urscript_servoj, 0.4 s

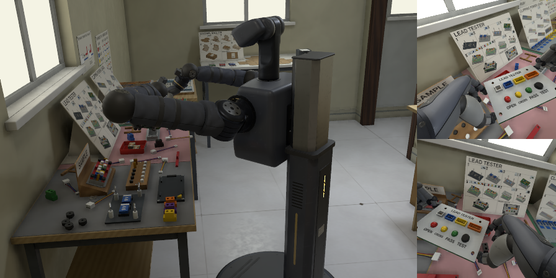R joints 85 30 -74 96 -102 62 -130, 565 23 155, -18 37 -91, 91 41 -1, 30, tips 15 16 124, 15 78 126, 6 43 74, -10 40 66, -22 39 60. L joints 124 61 -116 132 -117 65 -69, 494 183 155, 16 -39 -91, -92 -40 1, 29, tips 15 -16 125, 15 -78 125, 7 -43 74, -10 -40 66, -21 -39 59. Torso joints 533. Base. Camera -665 1176 659, 61 -72 -35, -77 -63 -4
servoj([1.4900, 0.5160, -1.2931, 1.6708, -1.7774, 1.0779, -2.2630]) # right
rq_move(176) # right
set_thumb([0.015, 0.016, 0.124]) # right
set_index([0.015, 0.078, 0.126]) # right
set_middle([0.006, 0.043, 0.074]) # right
set_ring([-0.010, 0.040, 0.066]) # right
set_little([-0.022, 0.039, 0.060]) # right
servoj([2.1621, 1.0619, -2.0289, 2.3080, -2.0398, 1.1294, -1.2036]) # left
rq_move(177) # left
set_thumb([0.015, -0.016, 0.125]) # left
set_index([0.015, -0.078, 0.125]) # left
set_middle([0.007, -0.043, 0.074]) # left
set_ring([-0.010, -0.040, 0.066]) # left
set_little([-0.021, -0.039, 0.059]) # left
set_torso([0.533])
set_base([0.000, 0.000, 0.0000])

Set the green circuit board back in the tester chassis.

servoj([1.4910, 0.5123, -1.2927, 1.6757, -1.7782, 1.0757, -2.2558]) # right
rq_move(175) # right
set_thumb([0.020, 0.017, 0.124]) # right
set_index([0.016, 0.078, 0.126]) # right
set_middle([0.006, 0.043, 0.073]) # right
set_ring([-0.010, 0.041, 0.065]) # right
set_little([-0.021, 0.039, 0.060]) # right
servoj([2.1623, 1.0571, -2.0261, 2.3084, -2.0417, 1.1280, -1.1966]) # left
rq_move(175) # left
set_thumb([0.020, -0.016, 0.125]) # left
set_index([0.016, -0.079, 0.125]) # left
set_middle([0.006, -0.043, 0.074]) # left
set_base([0.000, 0.000, 0.0329])
